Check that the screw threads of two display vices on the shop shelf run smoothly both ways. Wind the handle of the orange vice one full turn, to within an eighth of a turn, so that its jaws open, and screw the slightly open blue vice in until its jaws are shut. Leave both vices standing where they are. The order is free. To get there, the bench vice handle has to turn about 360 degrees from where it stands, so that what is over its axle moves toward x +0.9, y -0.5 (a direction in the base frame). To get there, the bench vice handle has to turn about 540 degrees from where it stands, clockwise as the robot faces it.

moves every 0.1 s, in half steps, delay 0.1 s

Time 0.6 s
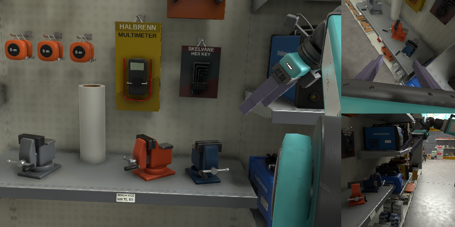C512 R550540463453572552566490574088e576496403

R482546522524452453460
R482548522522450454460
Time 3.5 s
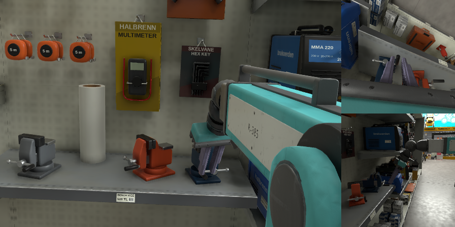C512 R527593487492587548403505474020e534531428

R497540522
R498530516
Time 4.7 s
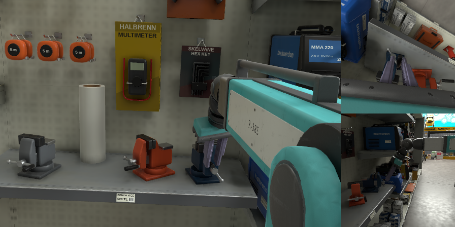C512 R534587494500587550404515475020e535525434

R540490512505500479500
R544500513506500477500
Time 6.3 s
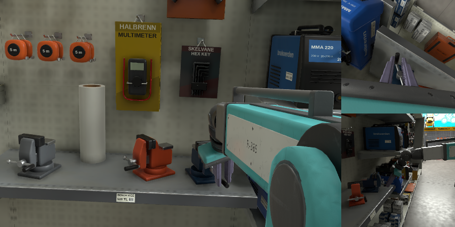C512 R540606496511584553407527476020e534544435

R459512490495500521500
R457502489494500523500
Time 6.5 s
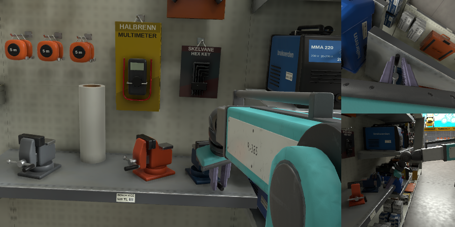C512 R538608496506585552406522475020e534544435

R459490490493500529500
R463480491491500535500
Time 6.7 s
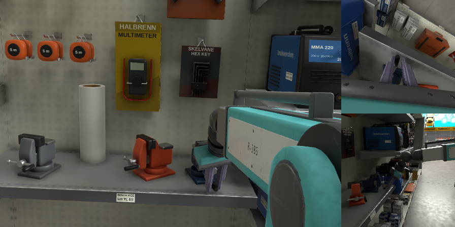C512 R533608495499587550404514475020e535544435

R468470494490500539500
R472464495491500537500
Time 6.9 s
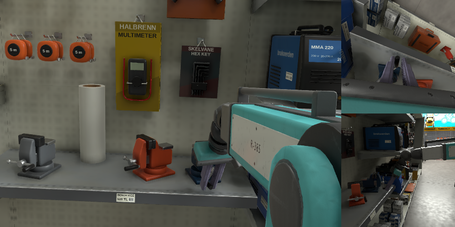C512 R528605493485587546403497475020e540540437

R482466498494498525500
R490470498497498512500
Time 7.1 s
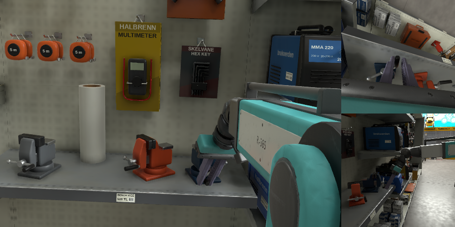C512 R526602493477587544404487475020e542539437

R494482499499500504500
hold
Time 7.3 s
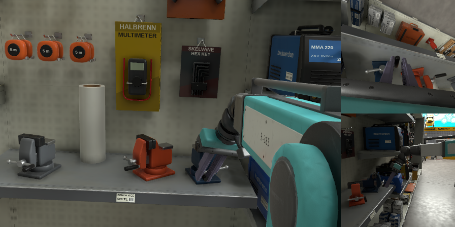C512 R525599493472586543405481475020e544536438

hold
hold
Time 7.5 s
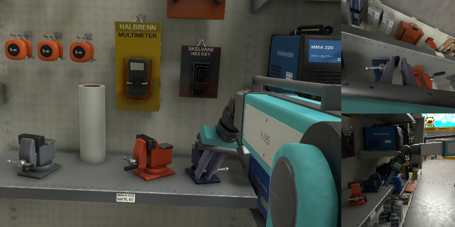C512 R525598493472586543405481475020e544536438

R502508500503500486500
R504516501507500473500
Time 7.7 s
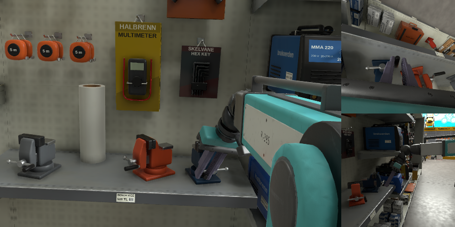C512 R525599493472586543405482475020e543536438

R506520501508500467500
R506516501507500471500
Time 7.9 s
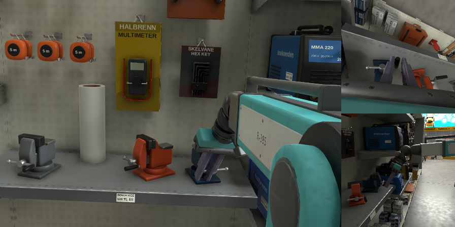C512 R526600493480587545404491475020e540537437

R508504502505500481500
R508488502
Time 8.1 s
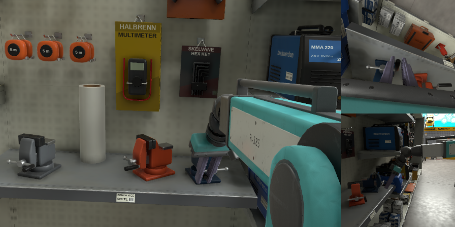C512 R526602493489588547403502474020e535538435

R508474502
R506464501500500498500
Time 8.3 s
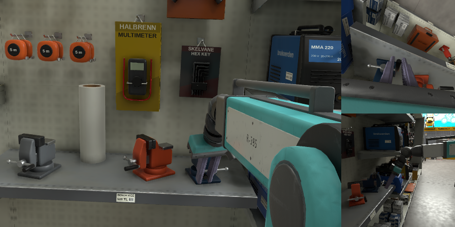C512 R527600493492587548403506475020e534536435

R511456505501500494500
R517454506502500490500
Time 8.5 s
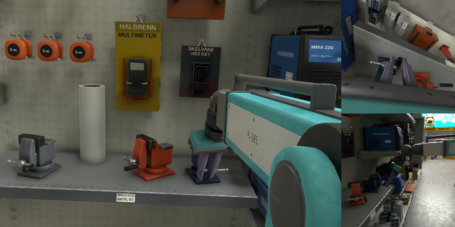C512 R527597493493587548404506474020e534534435

R525458508503500488500
R529460509503500488500
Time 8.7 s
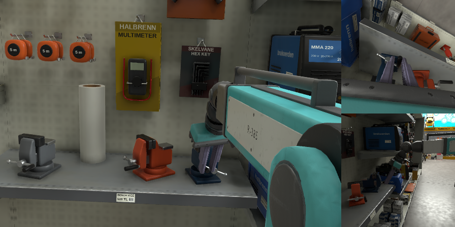C512 R529593494495587549404509474020e534530435

R535468509503500488500
R537474509504502484500
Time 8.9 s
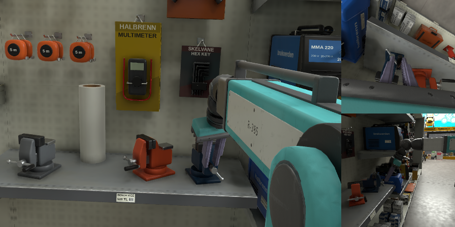C512 R533587495500587550404514474020e534526435

R541486510507502481500
R542496513507500479500
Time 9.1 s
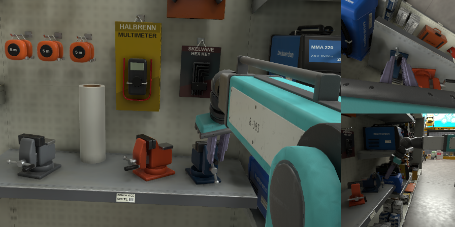C512 R536585496503586551405518475020e534525435

R544508513506500477500
R540516512506500477500
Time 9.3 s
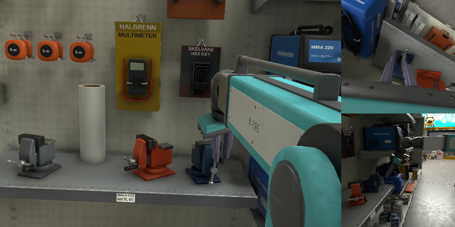C512 R540585497510584553407526475020e534526435

R535524509505500479500
R529528507504500483500
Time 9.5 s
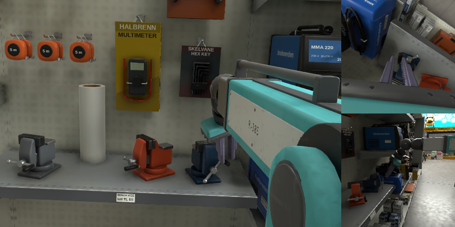C512 R544586498517582555409534476020e534528435

R517530504503500488500
R508526502501500494500
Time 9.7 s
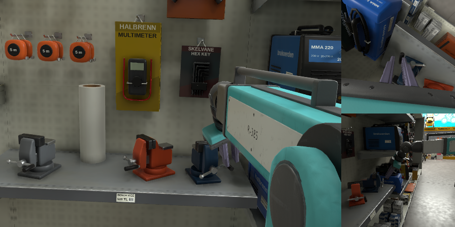C512 R548590499523579556412542477020e533534435

R504518501
R501510502
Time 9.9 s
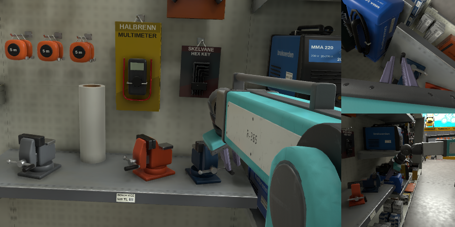C512 R549593500524579557413543477020e533536435

hold
hold
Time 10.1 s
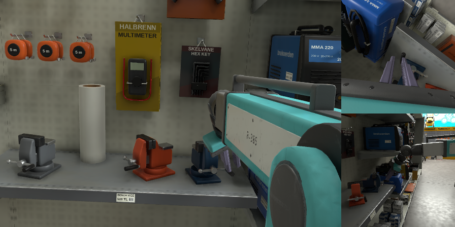C512 R549593500524579557413543477020e533536435

R496492493500502500500
R486476484500504502500
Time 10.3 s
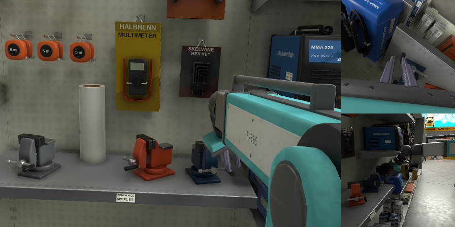C512 R549593500524579557413543477020e533536435

R461460482500512508500
R438458484500520515500
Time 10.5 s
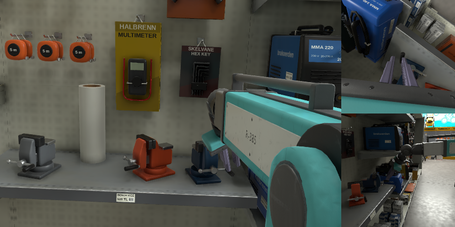C512 R548591498524579556412543478020e532534434

R418466491501528521500
R402474496502534523500
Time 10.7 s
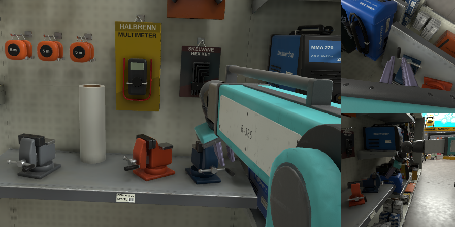C512 R539585496524580554408537487020e523527433

R395484500502538523500
R394490502502540523500
